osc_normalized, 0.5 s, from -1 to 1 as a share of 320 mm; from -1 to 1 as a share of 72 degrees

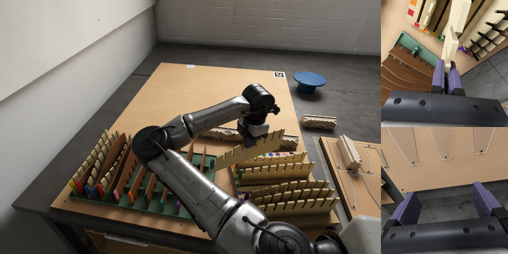R 379 -360 220, 0 0 -100, 0 -100 0, 94. L 439 270 237, 2 -3 -100, -84 -55 0, 6. Camera -130 357 756, 75 16 -64, 20 -98 -1

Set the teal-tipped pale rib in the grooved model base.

[0.000, 0.000, 0.000, 0.000, 0.000, 0.000, -1.00, 0.030, -0.365, 0.002, -0.006, -0.003, -0.221, 1.00]
